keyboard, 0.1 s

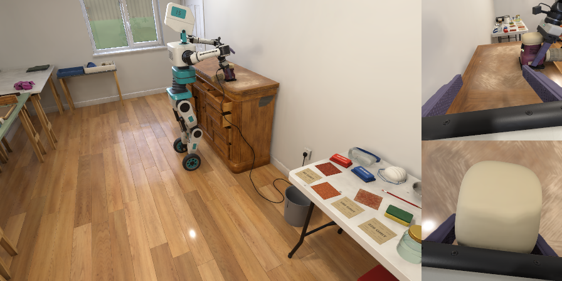R 148 692 2358, 34 93 14, 39 0 -92, 98. L 171 545 2697, 50 31 -81, -85 1 -52, 128. Base. Camera 1669, -2 52 86, 100 4 0

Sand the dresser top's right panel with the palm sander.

R> a3 w7 x10
